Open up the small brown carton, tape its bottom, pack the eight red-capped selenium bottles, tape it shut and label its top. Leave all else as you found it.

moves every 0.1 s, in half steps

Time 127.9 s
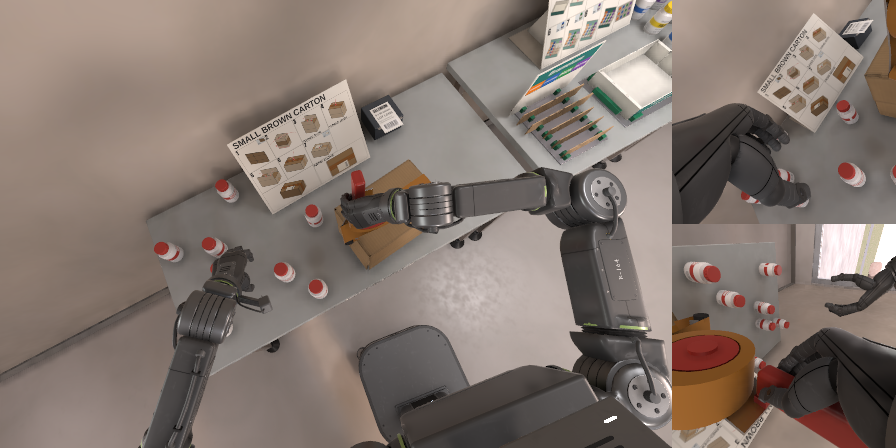C571 R498660316475568569416520450014t520525605i517553607m503549605r490544602l477549591e599639306 L439665281500600500517500401047t513491604i517431606m503431605r489430602l477429592e425637186

R515498515500494500500 B496517487
R515498515500494500500 B495517487
R516496513500494500500 B495518488
R518496512500494500500 B495518488
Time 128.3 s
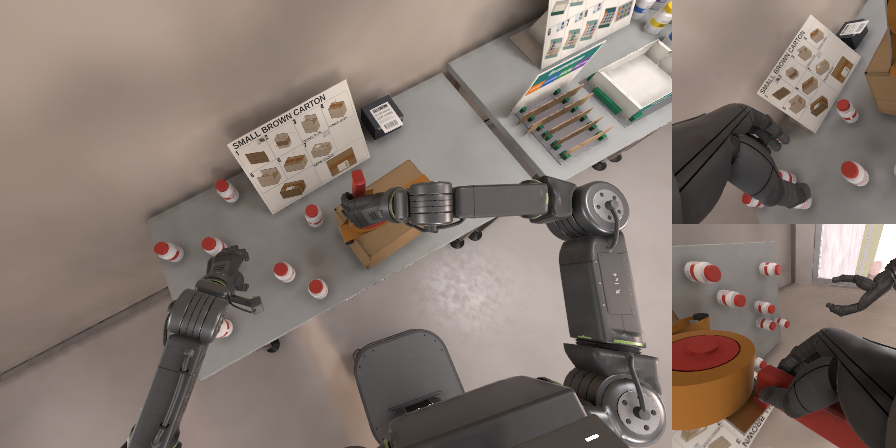C571 R498660317475568569416520450014t520525605i517553607m503549605r490544602l477549591e599640300 L436665281500600500514500401047t513491604i517431606m503431605r489430602l477429592e419637187

R517496511500494500500 B495518487
R516496513500494500500 B495518487
R516496516500494500500 B495518487
R517496514500492500500 B496518487
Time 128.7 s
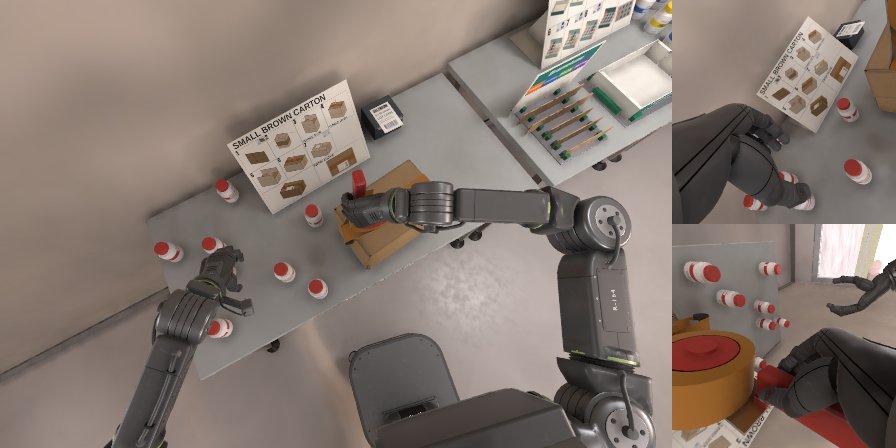C571 R498660317475568569416520450014t520525605i517553607m503549605r490544602l477549591e599641294 L433665281500600500510500401047t513491604i517431606m503431605r489430602l477429592e412637187

R517498514 B496518487
R516498513501492498500 B495518487
R516496513 B495518487
R516496513500494500500 B495518487
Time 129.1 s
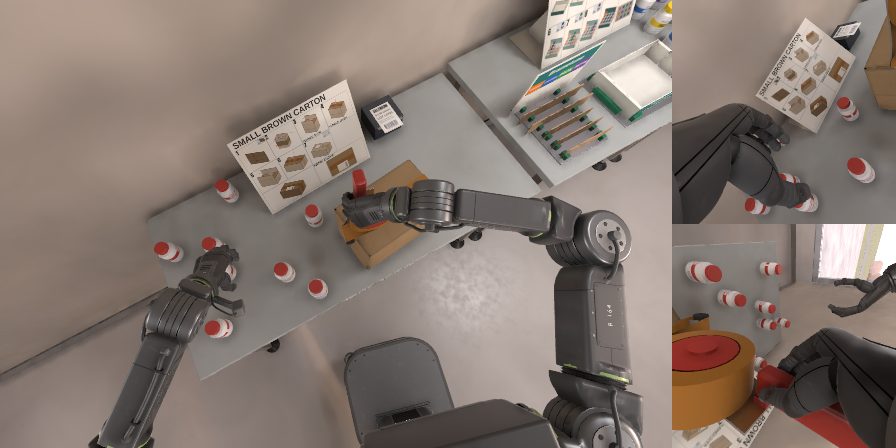C571 R498660317476568569416520450014t520525605i517553607m503549605r490544602l477549591e598642288 L430665281500600500506500400047t513491604i517431606m503431605r489430602l477429592e406637188

R516496513500494500500 B495518487
R516498516500492500500 B495519487
R517496514 B495519487
R516496513502492501500 B495518487
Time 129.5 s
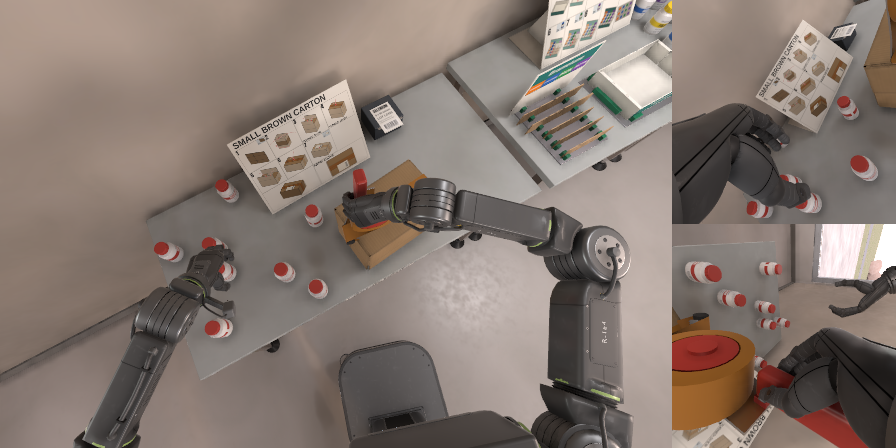C571 R499660317475568569416520450014t520525605i517553607m503549605r490544602l477549591e597643281 L427665281500600500503500400047t513491604i517431606m503431605r489430602l477429592e399637190

R516496513 B495518487
R517496514500494500500 B496518487
R517496514500494500500 B496518487
R516496513501492498500 B495518488
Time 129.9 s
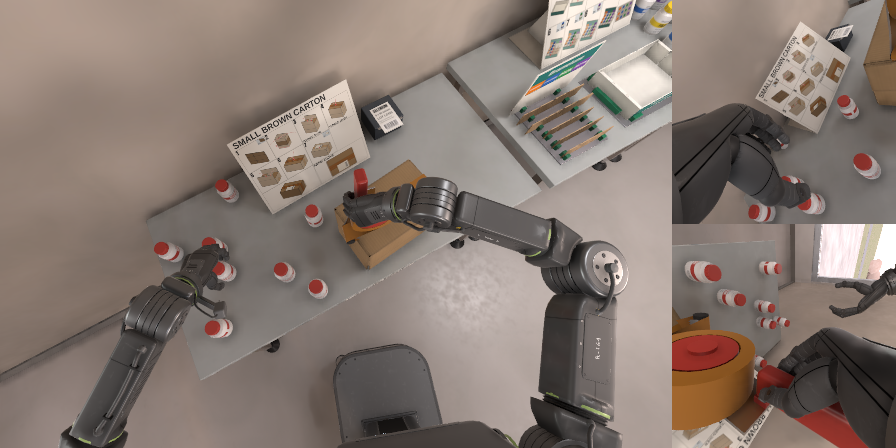C571 R499660317475568569416520450014t520525605i517553607m503549605r490544602l477549591e595644275 L423665282500600500499500400047t513491604i517431606m503431605r489430602l477429592e393637191

R516496513 B495518488
R517496511501494498500 B495518487
R517496511500494500500 B495518487
R516498513500492500500 B495518487
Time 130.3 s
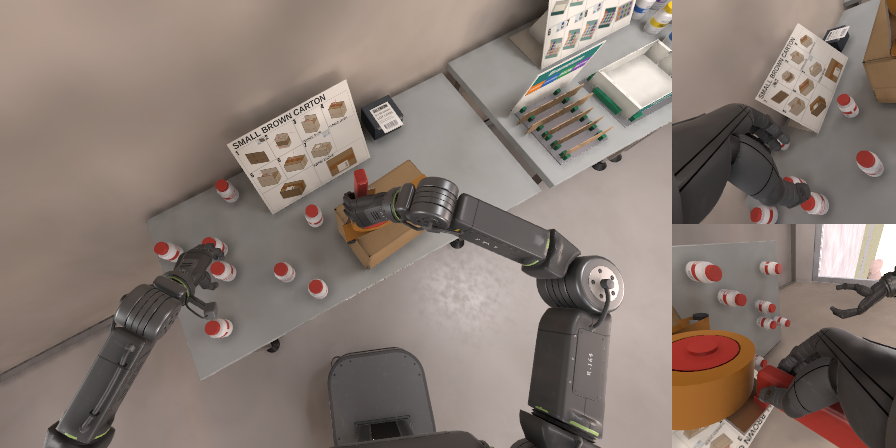C571 R499660317476568569416520450014t520525605i517553607m503549605r490544602l477549591e592644269 L420665282500600500495500400047t513491604i517431606m503431605r489430602l477429592e386637193

R516498513 B496518487
R514498512500492500500 B496518487
R515496515 B495518488
R514496512500494500500 B495517488
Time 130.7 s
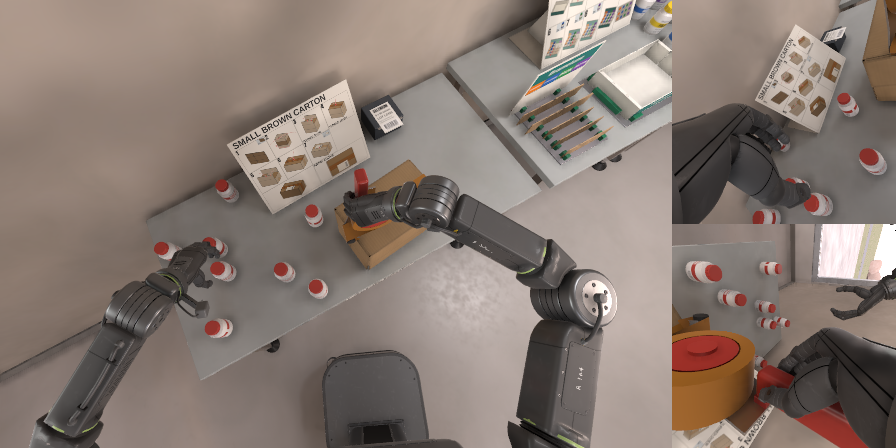C571 R499660317475568569416520450014t520525605i517553607m503549605r490544602l477549591e589645263 L418665283500600500492500400047t513491604i517431606m503431605r489430602l477429592e380637195

R515494510501494498500 B495517488
R517496511501494498500 B496517488
R516498513501494498500 B496517488
R514498512500494500500 B496517488
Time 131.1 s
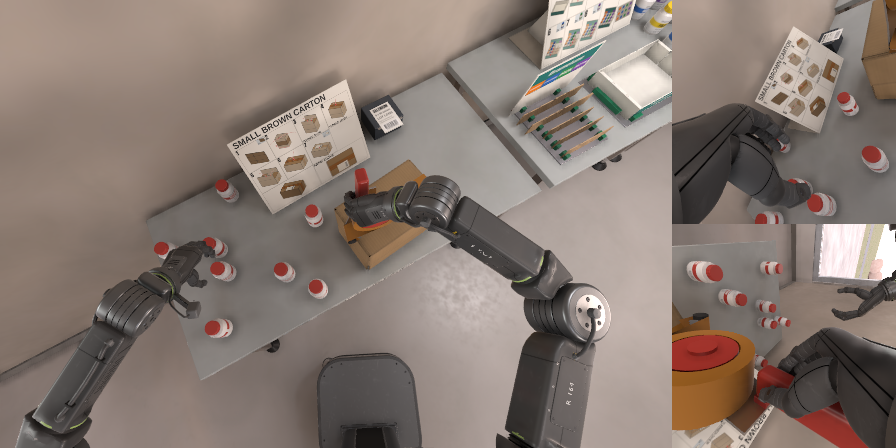C571 R500660317476568569416520451014t520525605i517553607m503549605r490544602l477549591e585646258 L415665283500600500488500401047t513491604i517431606m503431605r489430602l477429592e374637197

R514498512500494500500 B495516488
R515496510502494501500 B495516488
R516496509502494501500 B496516489
R515496510501494498500 B496516489
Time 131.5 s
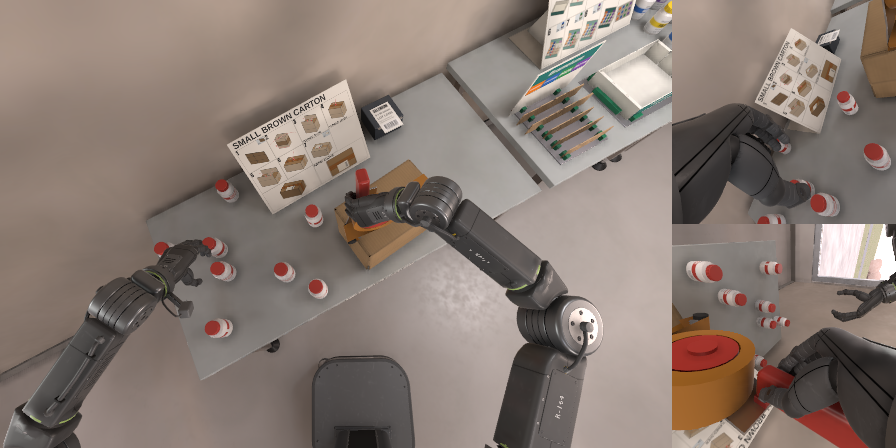C571 R500660317475568569415520451014t520525605i517553607m503549605r490544602l477549591e581647253 L412664284500600500485500401047t513491604i517431606m503431605r489430602l477429592e369637199

R512498511501494498500 B496516489
R512496511501494498500 B496515489
R513496509500494500500 B496515489
R513496509 B496515490
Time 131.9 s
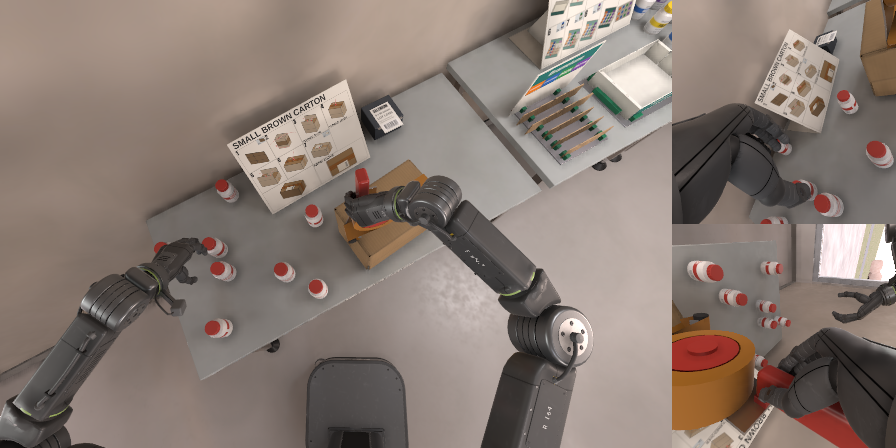C571 R500660317476568569416520450014t520525605i517553607m503549605r490544602l477549591e577647249 L409665285500600500482500402047t513491604i517431606m503431605r489430602l477429592e364637201

R515496510500496500500 B496515490
R511496508500494500500 B496514490
R511496508 B496514490
R511496508501494498500 B496514490
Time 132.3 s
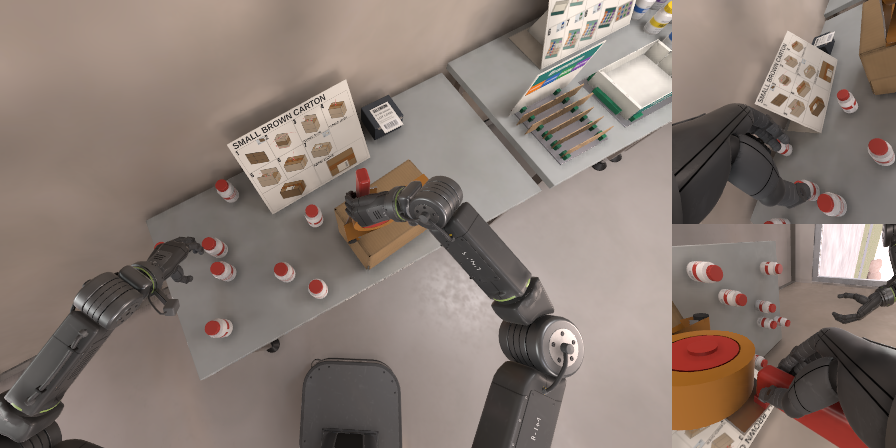C571 R500660317475568569415520450014t520525605i517553607m503549605r490544602l477549591e573647245 L407665285500600500479500402047t513491604i517431606m503431605r489430602l477429592e359637203

R511496508 B497513490
R511496508501496498500 B497513491
R514496508502496501500 B497513491
R512496507500496500500 B496512491
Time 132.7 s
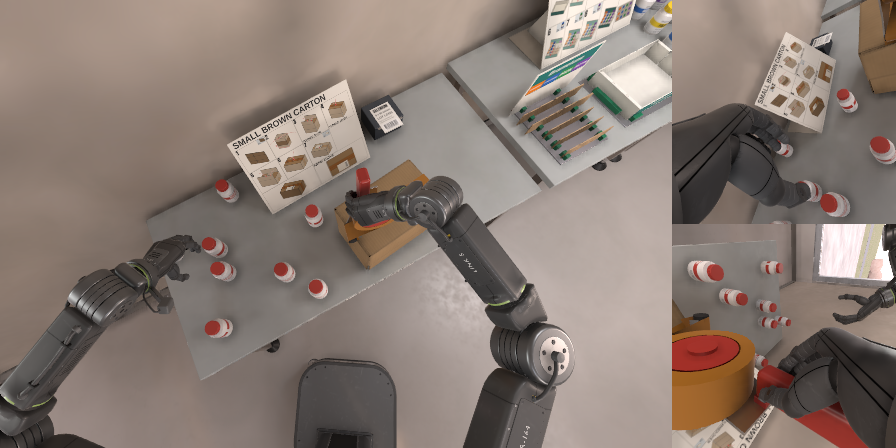C571 R500660318476568569415520451014t520525605i517553607m503549605r490544602l477549591e568647242 L405665286500600500477500403047t513491604i517431606m503431605r489430602l477429592e354637205

R511496506500496500500i498472487m501490495r501494497 B497512491
R511496506500496500500 B497512492
R511496506500496500500 B497511492
R508498507501496498500i497474488 B497511492
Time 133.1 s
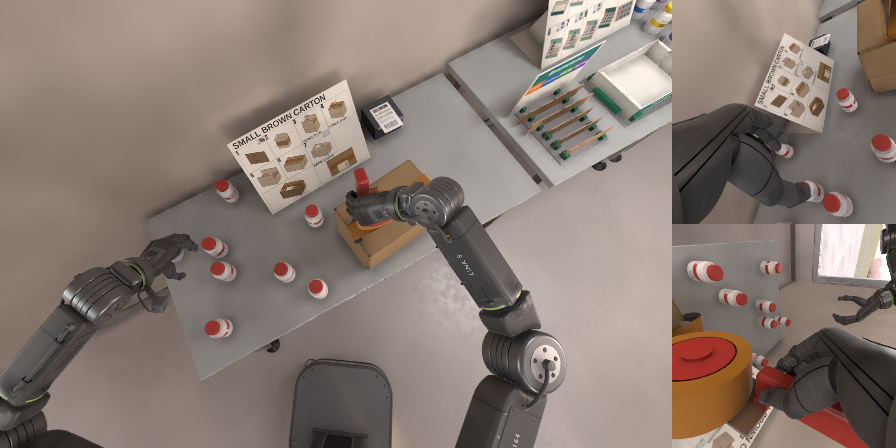C571 R500660318476568569415520451014t519524605i519552607m504549605r491545602l477549591e564647240 L403665287500600500474500403047t513491604i517431606m503431605r489430602l477429592e351637207

R511496506501496498500 B497511492
R511496506503496499500 B497510493
R509496505502496501500 B497509493
R510496503500496500500 B498509493
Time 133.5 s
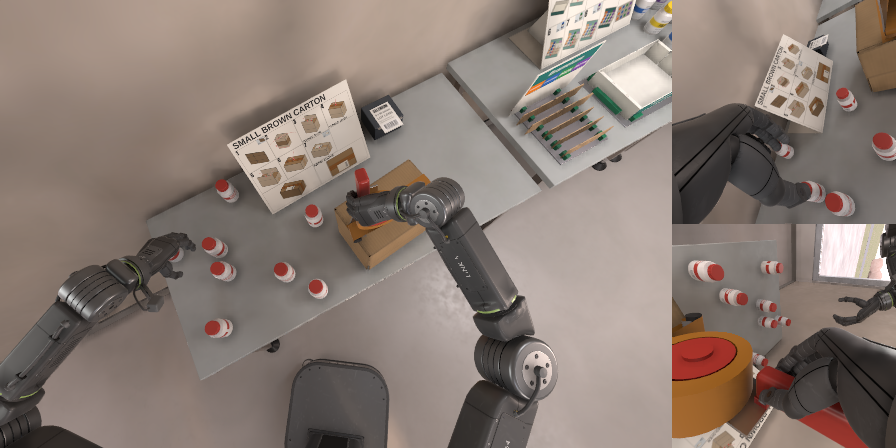C571 R501660318476568570415520451014t519524605i519552607m504549605r491545602l477549591e561647238 L402665288500600500472500404047t513491604i517431606m503431605r489430602l477429592e347637209

R510496503500496500500 B498509493
R509496505 B498509494
R507498504501496498500 B497509495
R506496501 B498508495
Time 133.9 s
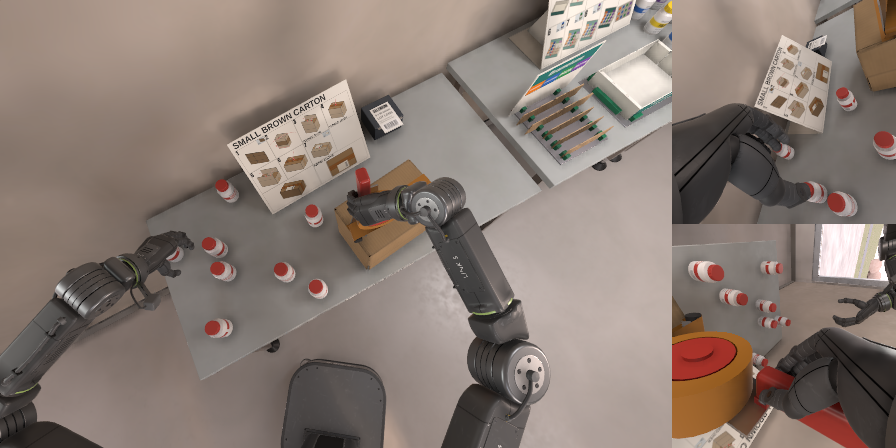C571 R501660318476568569415520451014t519524605i519552607m504549605r491545602l477549591e557646236 L401665289500600500470500404047t513491604i517431606m503431605r489430602l477429592e345637211

R506496501 B498507495
R508496502500498500500 B498507495
R510498503500498500500 B498507495
R506496501 B498506495
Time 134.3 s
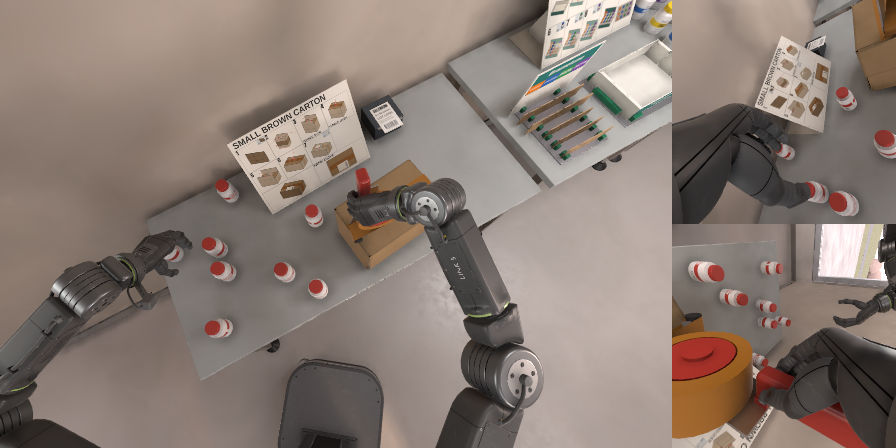C571 R501660318476568569415520451014t519524605i519552607m504549605r491545602l477549591e554646235 L399665289500600500469500405047t513491604i517431606m503431605r489430602l477429592e342637212

R504496500 B499506496
R504496500500498500500 B499505496
R504496500 B499505497
R504498500 B498504497
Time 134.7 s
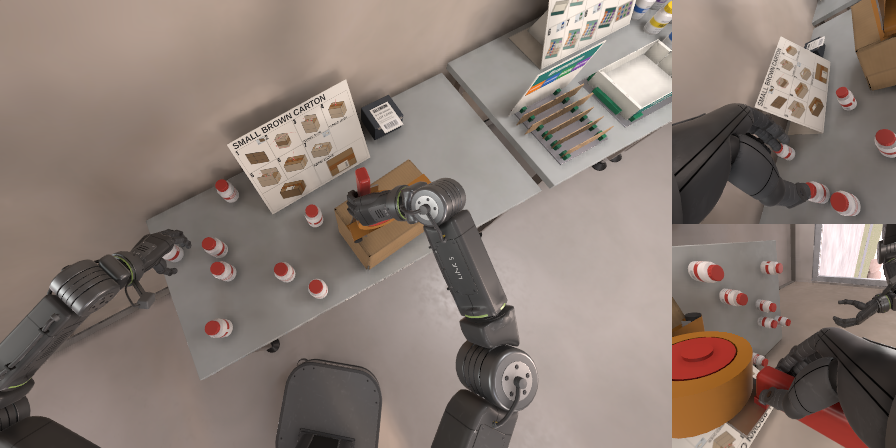C571 R501660318476568569415520451014t519524605i519552607m504549605r491545602l477549591e552646234 L398665290500600500468500405047t513491604i517431606m503431605r489430602l477429592e341637213

R505496498501498498500 B499504497
B499503497
R505496498 B499503498
R505498498500498500500 B499503498
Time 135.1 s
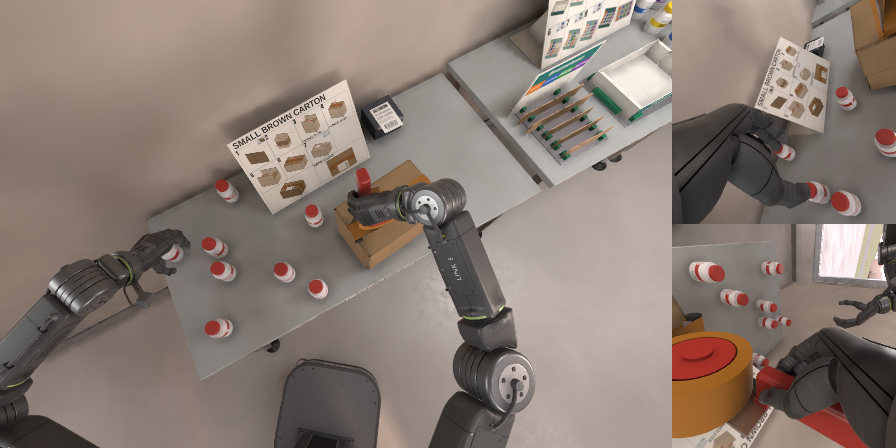C571 R501660318476568569415520451014t519524605i519552607m504549605r491545602l477549591e551646233 L398665290500600500467500406047t513491604i517431606m503431605r489430602l477429592e340637214

hold
R502496496 B500502499
hold
R504496497
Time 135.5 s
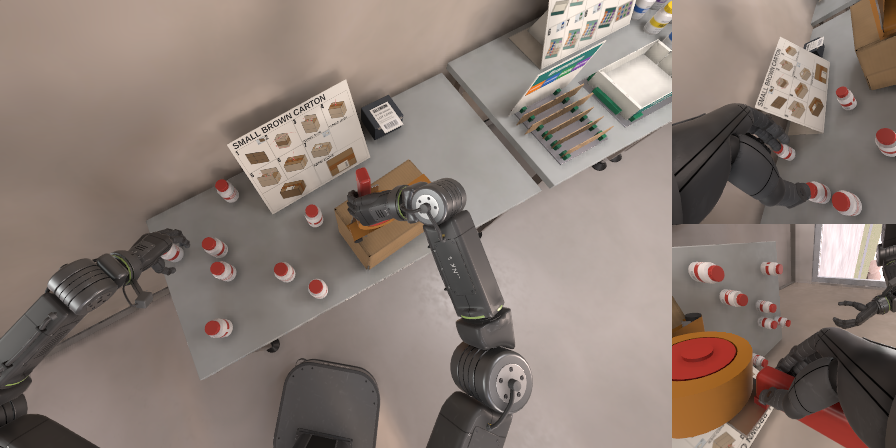C571 R501660318475568569416520450014t519524605i519552607m504549605r491545602l477549591e550646233 L398665290500600500467500406047t513491604i517431606m503431605r489430602l477429592e339637214

R502496496
hold
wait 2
L502500496
Rm501491496e494502503 L502504496e501506503
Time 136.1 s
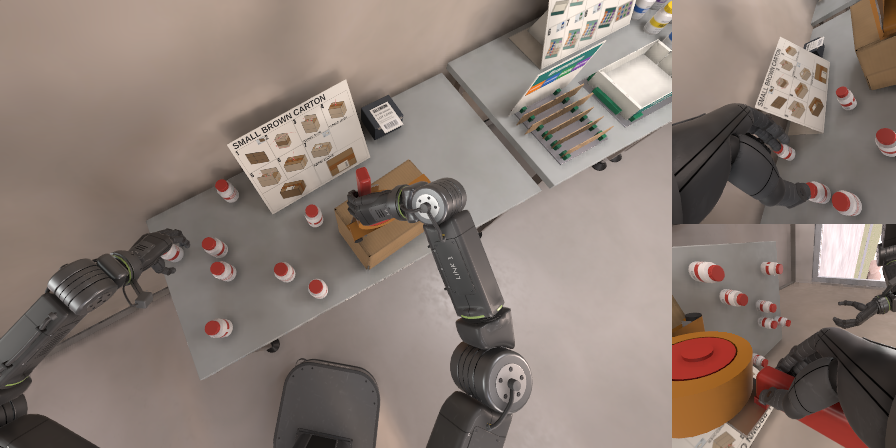C571 R501660318475568569416520450014t519524605i519552607m504549605r491545602l477549591e550646233 L398665290500600500467500406047t513491604i517431606m503431605r489430602l477429592e339637214

R501494494e491504504 L502514496e501512503
Re490508506 L502524496e503524504
Re487512507 L502532496e503534504
R502494496e485514507 L500540496e503542504
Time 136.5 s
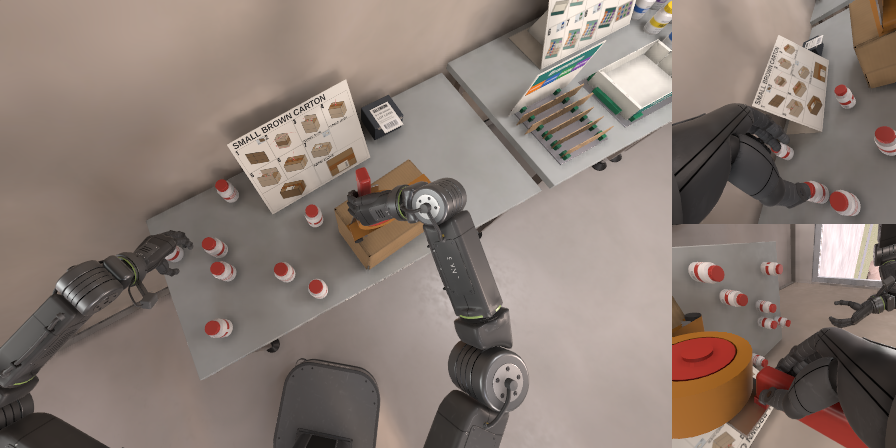C571 R501660318475568569416520450015t519524605i519552607m504549605r491545602l477549591e549647234 L398669290500600500467500406047t513491604i517431606m503431605r489430602l477429592e339640214

Re483516507 L500546496e503548504
Re481516506 L499550497e503552504
Re482512504 L502552496e503554504
R501496494e483508502 L502552496e503554504
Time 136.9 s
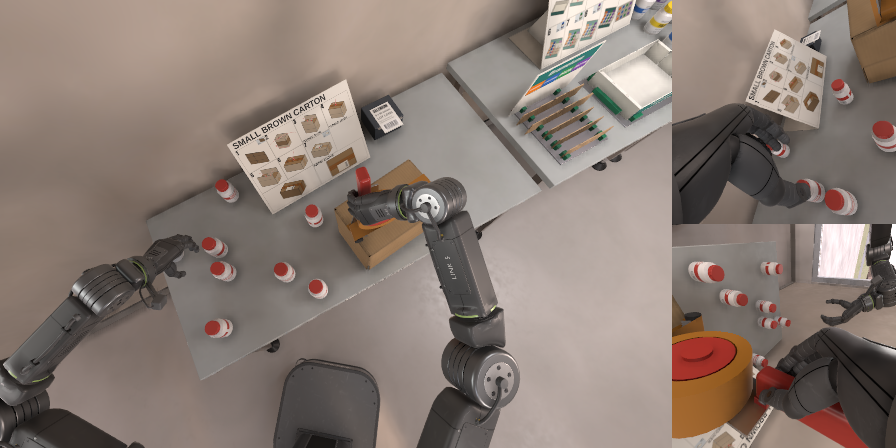C571 R501659318475568569416520450015t519524605i519552607m505549605r491545602l477549591e547649234 L398677290500600500467500406047t513491604i517431606m503431605r489430602l477429592e339648214

Re482502499 L502550496e503550504
R501498494e483500498 L502544496e503546504
Re485498499 L502536496e503538504
L502526496e501528503
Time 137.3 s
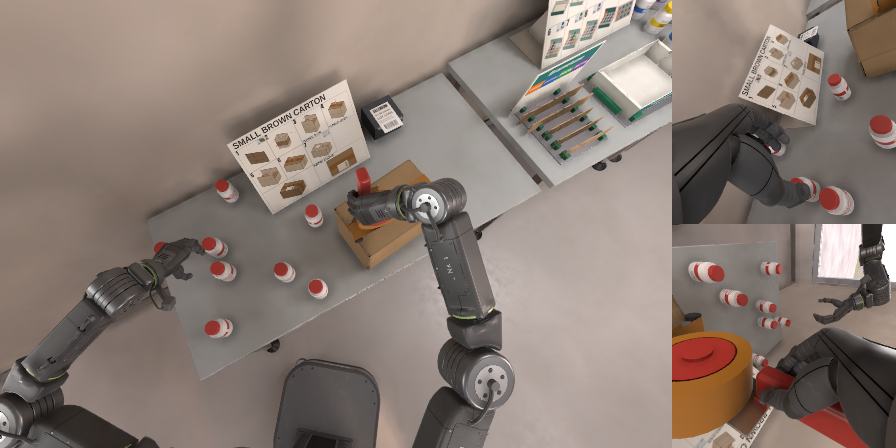C571 R501660318475568569416520450015t519524605i519552607m505549605r491545602l477549591e545650234 L398683290500600500467500406047t513491604i517431606m503431605r489430602l477429592e339656214

Le501516503
hold
hold
hold
R484500484508494490500e505490496 Lt500499500m500501500r500501500
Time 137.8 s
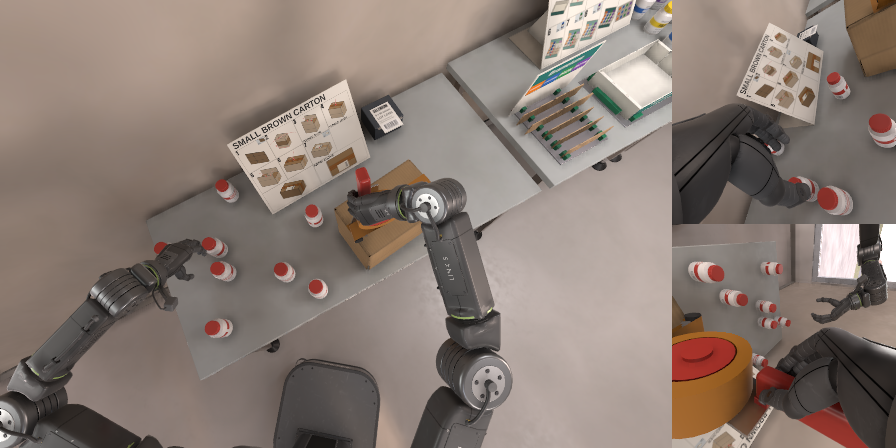C571 R501660318475568569416520450015t519524605i519552607m505549605r491545602l477549591e544650234 L398685290500600500467500406047t513491604i517431606m503431605r489430602l477429592e339658214

R465502472513490480500e512480491 Lt500493500i500506500m500507500r500507500l500506500
R448504462517484473500e512472486 Lt500488500i500511500m500512500r500512500l500511500
R442506457519484469500e508464486 Lt500489500i500512500m500512500r500512500l500511500
R440506456520482468500e502468488 Lt500491500i500506500m500506500r500505500l500504500
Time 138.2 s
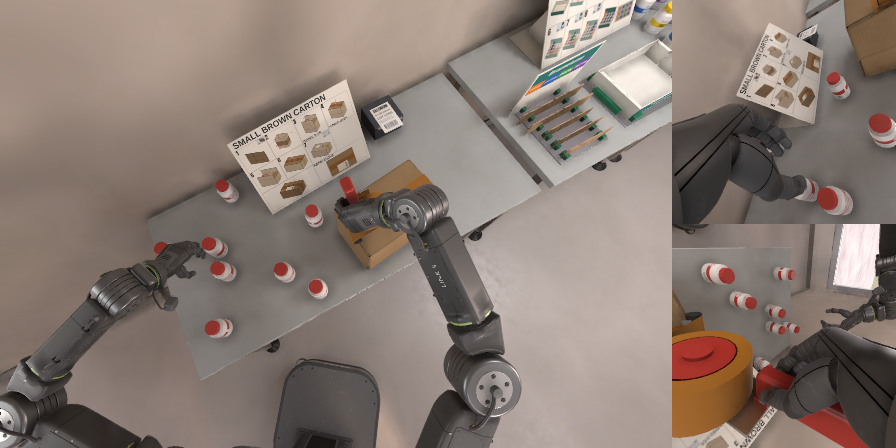C571 R495660314479566572422533447015t519524605i519552607m505549605r491545602l477549591e547647232 L398685290500600500467500406028t513481605i517440606m503441606r489441602l477439592e339658214

R442508457520482468500e496468491 Lt500497500i500505500m500504500r500504500l500504500
R441508458520482468500 L501498498i500502500m500501500
R439506458520482468500 Lt500495499i500506499m500503499
R439506458520482468500 Lt500499500i500501500m500501500
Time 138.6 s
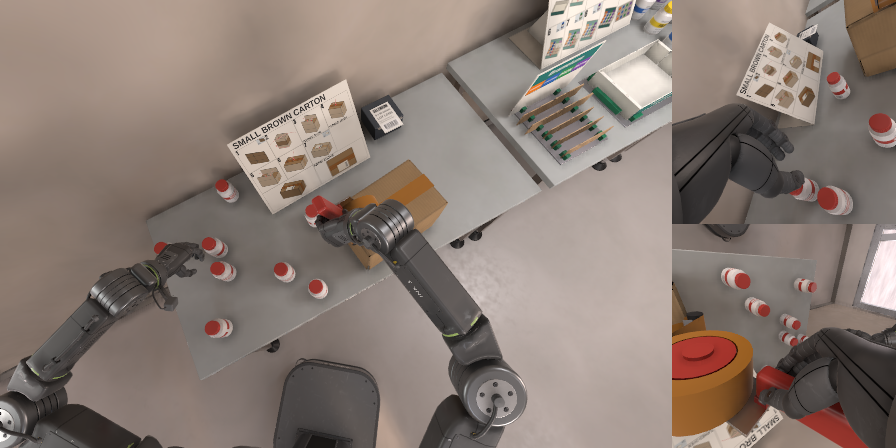C571 R487662310482562577432549445015t519524605i519552607m505549605r491545602l477549591e546642230 L398685290500600500467500406021t513478605i517444606m503444606r489444602l477442592e339658214

R440506456520482468500
R440506456520482468500
R442508457520482468500
R443516458520486468500
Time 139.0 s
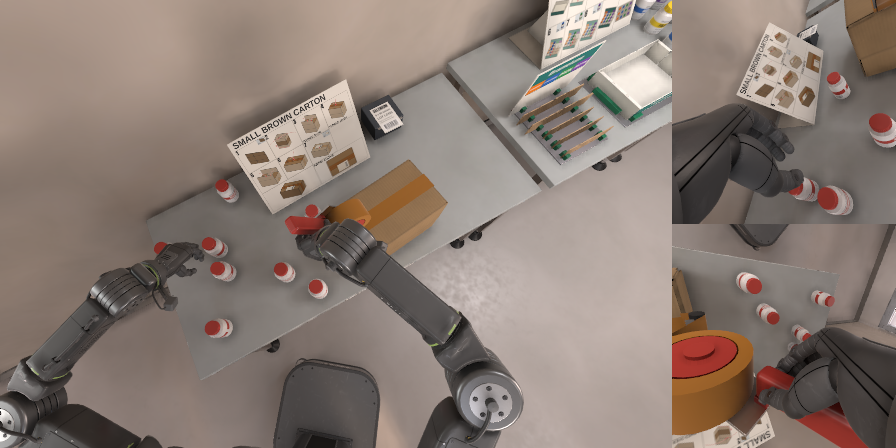C571 R477663304485557581447565445014t519524605i519553607m505549605r491545602l477549591e543638230 L398685290500600500467500406018t513477604i517445606m503445606r489445602l477443592e339658214

R447526460521492466500
R449536461521496466500
R452540462522498464500
R452542462524498465500
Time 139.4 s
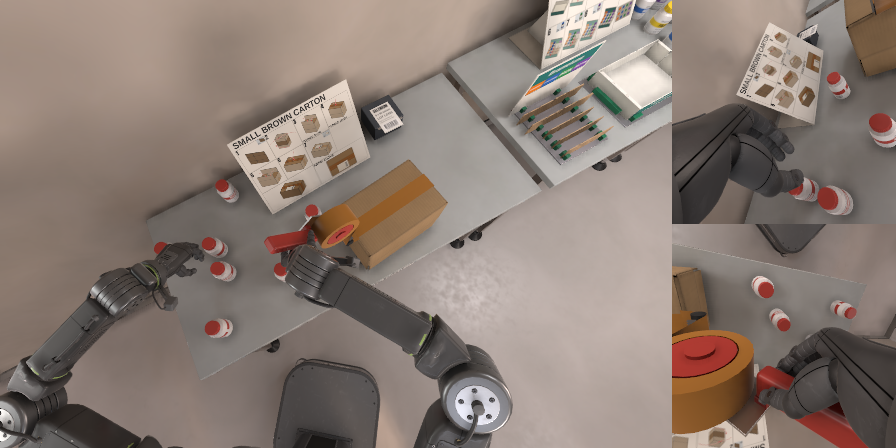C571 R469667299491550586462578450014t519524605i518553607m505549605r491545601l477549591e538634230 L398685290500600500467500406019t513477604i517445606m503445606r489445602l477443592e339658214

R452542462524498465500
R452542462524498465500
R455544462524498465500 L506496501
R459548466521498466500 L532484524503506495500
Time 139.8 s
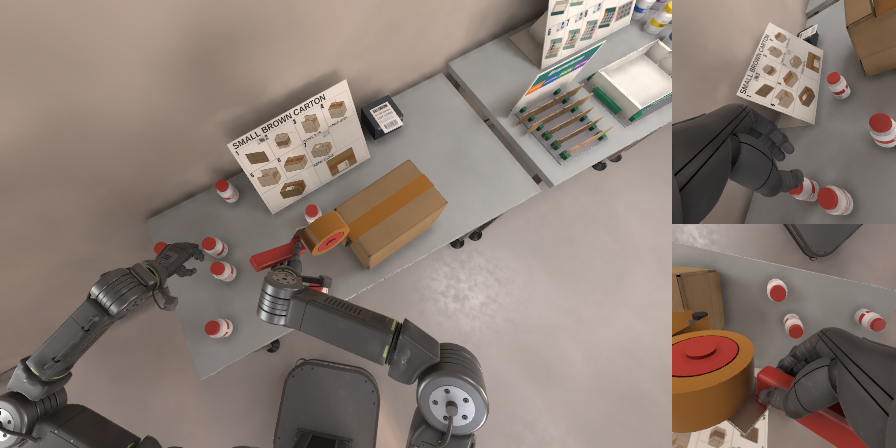C571 R460675293499540592480590461014t519524605i518553607m505549605r491544601l477549591e529630231 L398685290500600500467500406019t513477604i517445606m503445606r489445602l477443592e339658214

R466552470520498468500 L562470550506510489500
R472556476520500468500 L588460573509514484500
R478558479522500469500 L602454585510516482500
R478556479522500469500e434522516 L606452590511518481500
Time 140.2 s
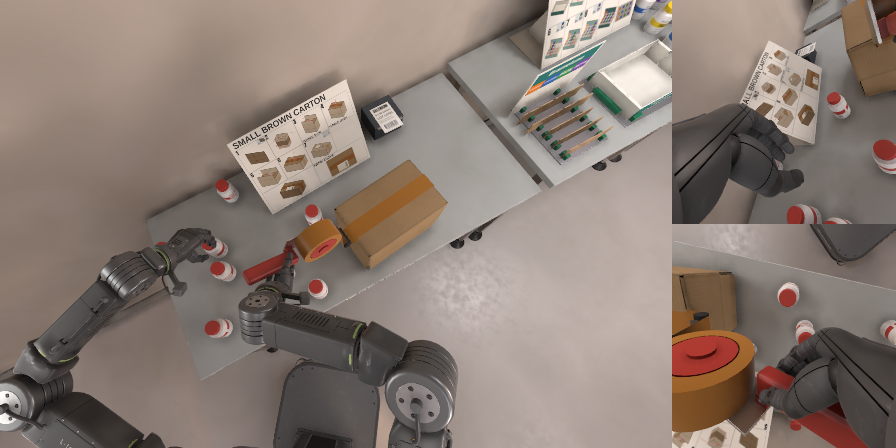C571 R456682290504531595494595469014t519524605i518553607m505549605r491544601l477549591e519629232 L406681297505600502463504407019t513477604i517445606m503445606r489445602l477443592e345653224

R476556478522498469500e438538521 L606450590511518481500
R474556477520498468500e438552526 L604450589511518481500
R476554478521500470500e440552522 L606450590511518481500
R483540481514500478500 L606452590511518481500
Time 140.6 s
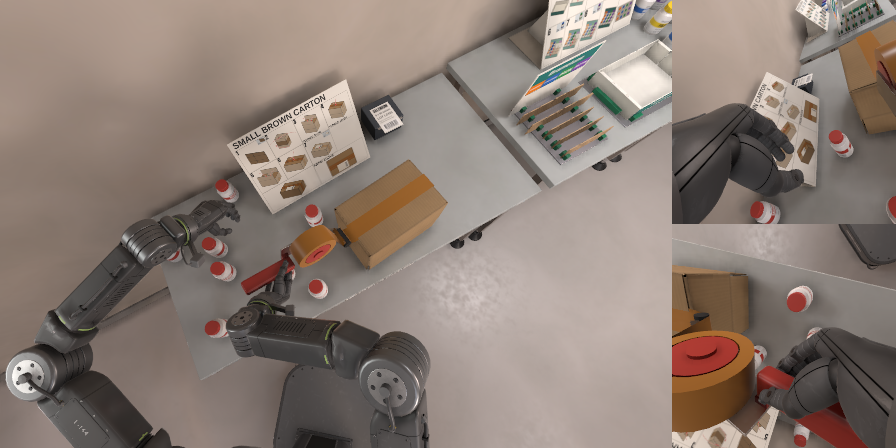C571 R452692288508519598512597480014t519524605i518553607m505549605r491544601l477549591e510635236 L424673313516599505454512412019t513477604i517445606m503445606r489445602l477443592e357649236

R491522488509500487500 L608456586512516482500
L614484571
L619516554508506490500e590504561
L623544538e588506552
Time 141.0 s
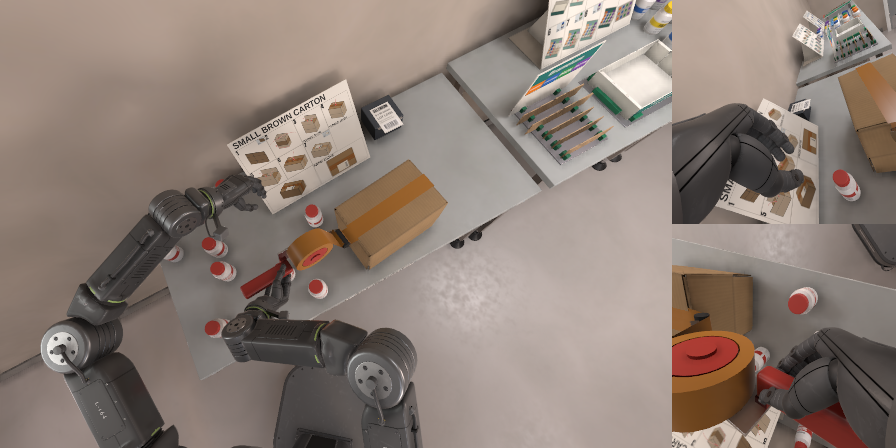C571 R450695286509515598517597483014t519524605i518553607m505549605r491544601l477549591e507637237 L441669325524597507449519416019t513477604i517445606m503445606r489445602l477443592e371647247

L624558531
L624564527
L624564527
L624566527
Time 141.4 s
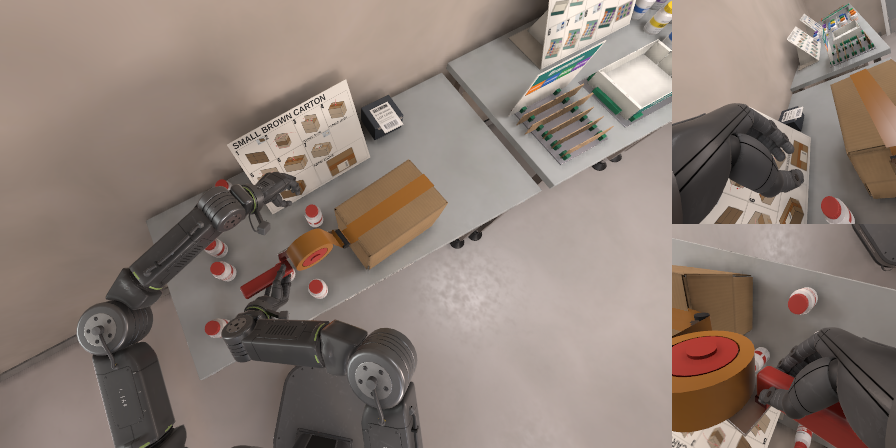C571 R450695286509515598517597483014t519524605i518553607m505549605r491544601l477549591e506637236 L457677330526596508449520417019t513477604i517445606m503445606r489445602l477443592e384649253

R502498496504500497500m500492497r500495498 L624566527
L627566526e623530529
L621562525e627532522
L590546515e599526515
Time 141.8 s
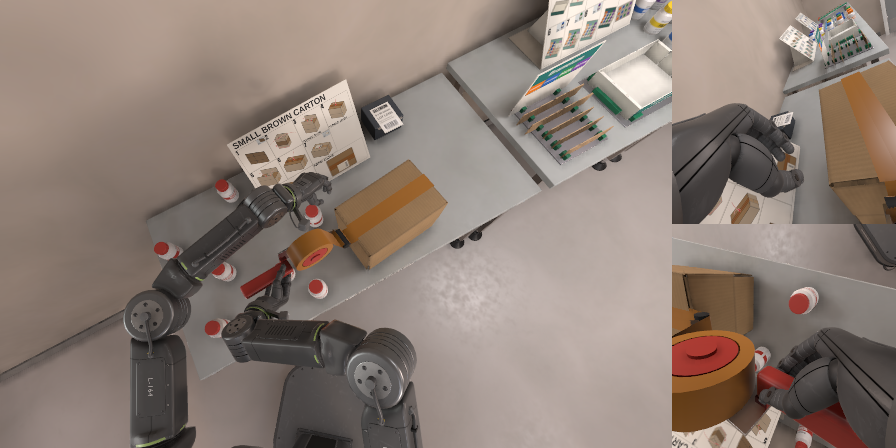C571 R450695286509515599517597484014t519524605i518553607m504549605r490544601l477549591e506637236 L476687334526596507448520417019t513477604i517445606m503445606r489445602l477443592e402654258

L553526506e561520508
R502496496
hold
L502500496
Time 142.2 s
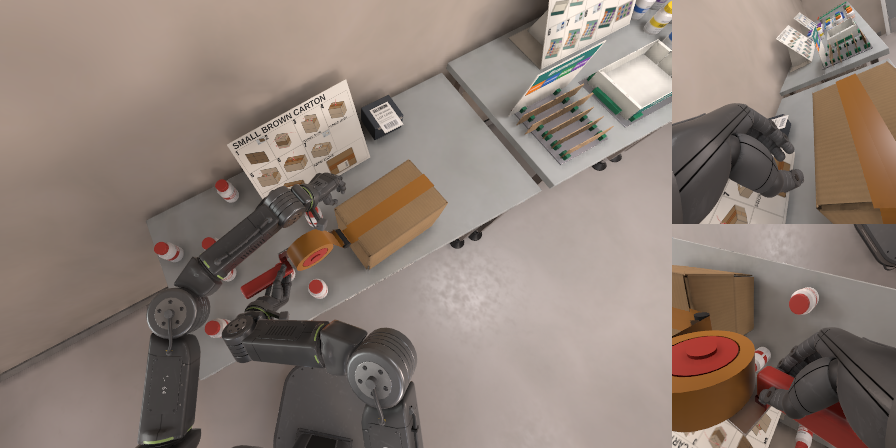C571 R450695286509514599518597484014t519524605i518553607m504549605r490544601l477549591e506637236 L485692336526596508449521417019t513477604i517445606m503445606r489445602l477443592e409656259

hold
hold
hold
hold
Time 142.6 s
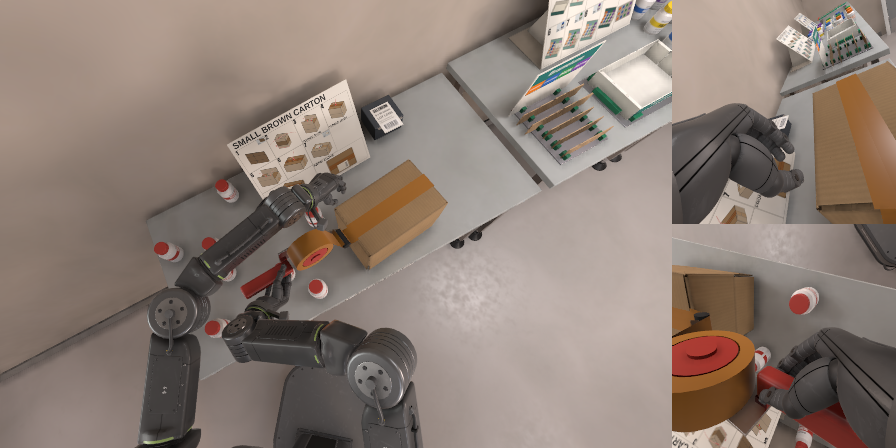C571 R450695286509514599518597484014t519524605i518553607m504549605r490544601l477549591e506637236 L485692336526596508449521417019t513477604i517445606m503445606r489445602l477443592e409656259

L501496494
R499498497
L501496494
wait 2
R501508498505500496500 L505512496
R501518498507500492500 L509526496
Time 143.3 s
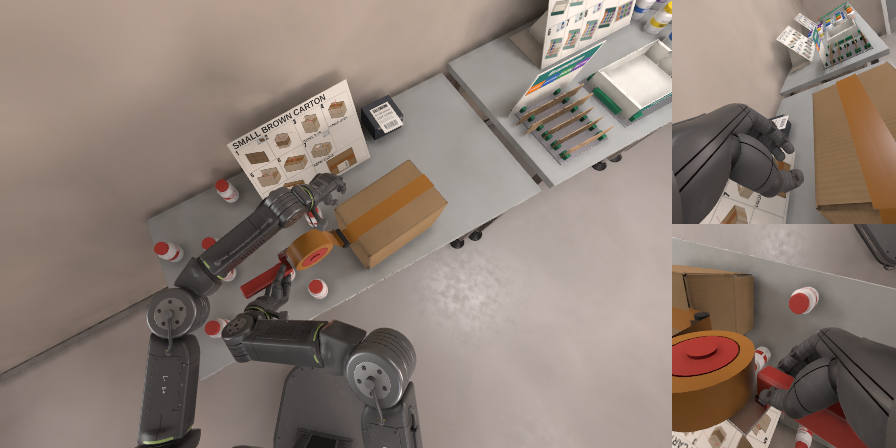C571 R450695287509514599518597484014t519524605i518553607m504549605r490544601l477549591e506638237 L485692336526596508449521417019t513477604i517445606m503445606r489445602l477443592e409656259

R501526498509500491500 L512540495
R501530498510500490500e475510500 L515546494500498500500
R501530498512500491500e473510499 L515548494
R504530497513500489500e469510499 L515548494
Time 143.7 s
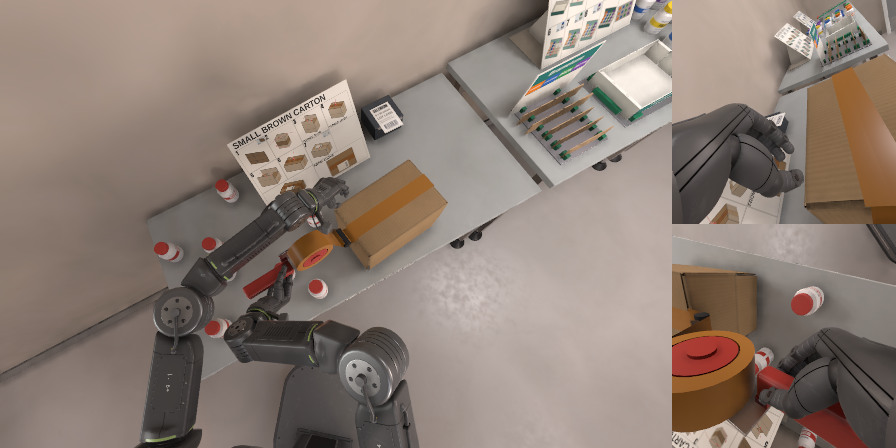C571 R450699287510510599522597489014t519524605i518553607m504549605r490544601l477549591e502639237 L487699336526596508449521416019t513477604i517445606m503445606r489445602l477443592e410659259

R502530496513500489500e469510499 L515548494
R504530497511500488500e469512499 L515546494
R501522498e476510498 L512538495
Re487506500 L508530493
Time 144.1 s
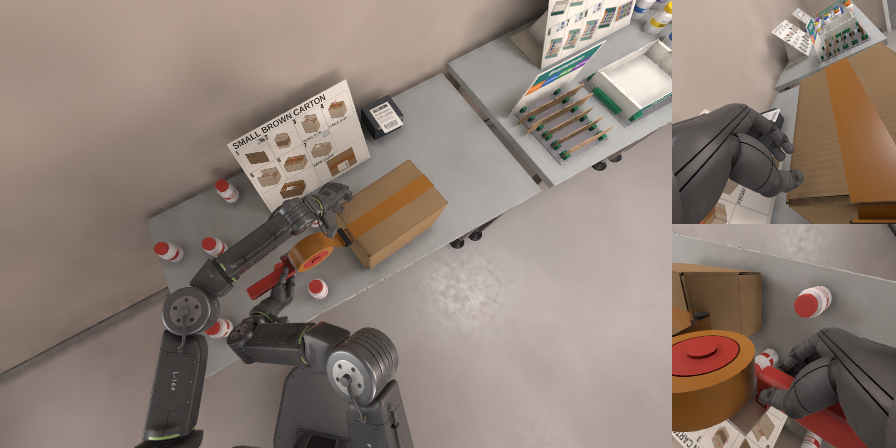C571 R450704287510503599527596494014t519524605i518553607m504549605r490544601l477549591e498641237 L489706335526596508449521416019t513477604i517445606m503445606r489445602l477443592e412662260

L506520494
L504518493
R502498496 L502518492
L502520492
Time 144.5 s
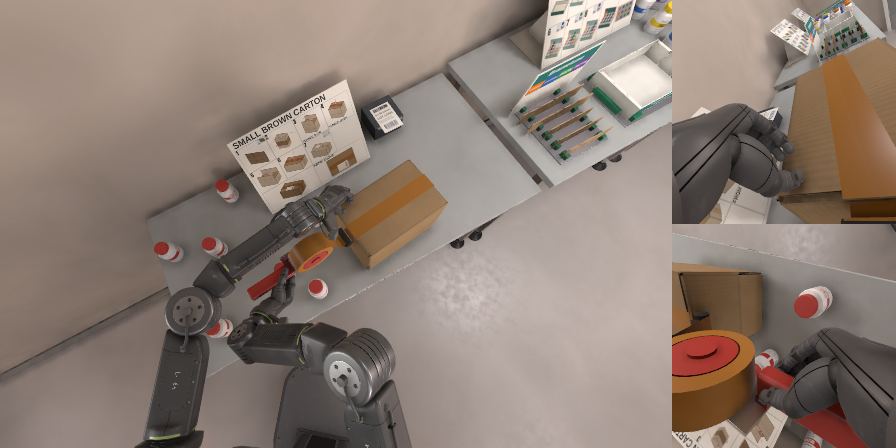C571 R450705287510503599528596494014t519524605i518553607m504549605r490544601l477549591e497641237 L489708335526596509449521416017t513475604i517445606m503445606r489445602l477443592e412663260

hold
L505518496t500503501
hold
Lt500506502
hold
